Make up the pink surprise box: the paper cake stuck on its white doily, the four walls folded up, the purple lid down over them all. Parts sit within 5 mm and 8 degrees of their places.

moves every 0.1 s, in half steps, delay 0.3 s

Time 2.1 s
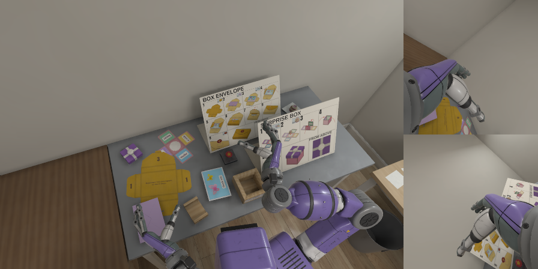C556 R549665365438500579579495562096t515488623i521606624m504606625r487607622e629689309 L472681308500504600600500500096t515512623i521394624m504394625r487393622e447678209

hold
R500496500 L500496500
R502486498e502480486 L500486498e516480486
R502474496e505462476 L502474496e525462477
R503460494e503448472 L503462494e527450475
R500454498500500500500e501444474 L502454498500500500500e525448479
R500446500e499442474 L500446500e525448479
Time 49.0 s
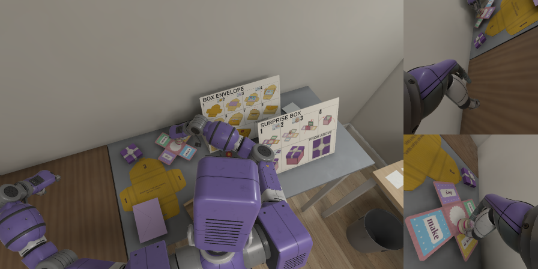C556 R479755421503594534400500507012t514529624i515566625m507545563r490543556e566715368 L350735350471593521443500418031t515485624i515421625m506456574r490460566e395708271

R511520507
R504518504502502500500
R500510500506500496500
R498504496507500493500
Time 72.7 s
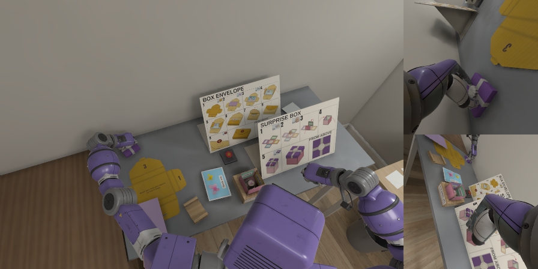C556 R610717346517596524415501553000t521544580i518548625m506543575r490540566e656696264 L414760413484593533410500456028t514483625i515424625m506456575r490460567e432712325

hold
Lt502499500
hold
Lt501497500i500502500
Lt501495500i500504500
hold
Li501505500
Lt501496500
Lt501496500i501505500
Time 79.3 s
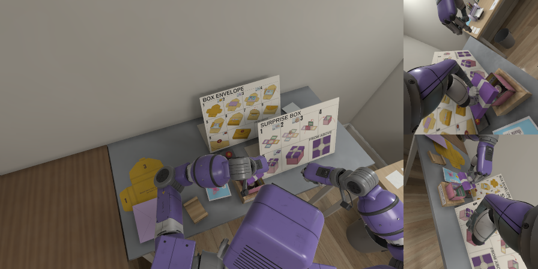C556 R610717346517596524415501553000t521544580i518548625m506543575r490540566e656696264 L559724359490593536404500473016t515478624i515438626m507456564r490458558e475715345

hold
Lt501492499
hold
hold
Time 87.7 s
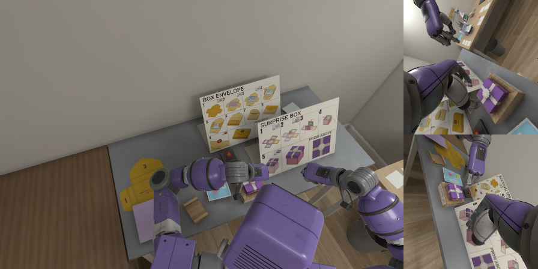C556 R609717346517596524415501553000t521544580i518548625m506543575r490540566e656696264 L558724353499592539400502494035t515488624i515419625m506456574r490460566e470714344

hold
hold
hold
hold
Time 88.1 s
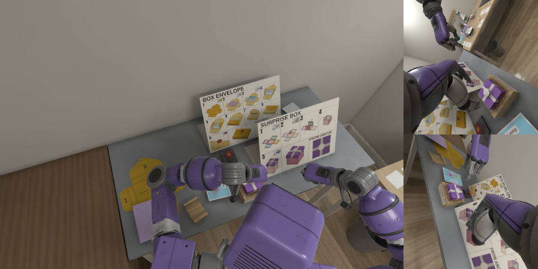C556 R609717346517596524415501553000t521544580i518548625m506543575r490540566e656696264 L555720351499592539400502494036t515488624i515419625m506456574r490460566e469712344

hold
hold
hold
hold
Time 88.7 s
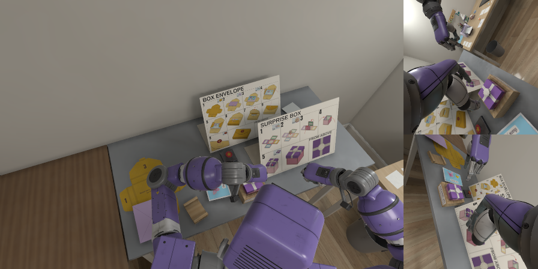C556 R609717346517596524415501553000t521544580i518548625m506543575r490540566e656696264 L555720351499592539400501494036t515488624i515419625m506456574r490460566e469712344

done
